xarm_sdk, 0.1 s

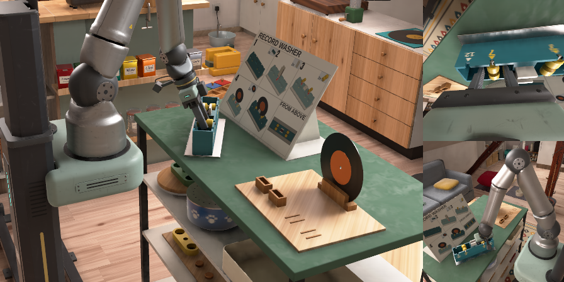R 398 118 843, 35 -22 -91, 53 85 0, 42. Base. Camera -353 -1351 1555, 42 80 -43, 89 -46 2
arm.set_servo_cartesian([398.3, 118.4, 843.2, -180.0, 24.2, 148.1])
arm.set_gripper_position(323)
base.move(0.0, 0.0, 0.0)

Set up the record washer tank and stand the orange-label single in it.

arm.set_servo_cartesian([398.3, 118.4, 859.2, -179.9, 24.2, 148.1])
base.move(0.0, 0.1, 0.0)
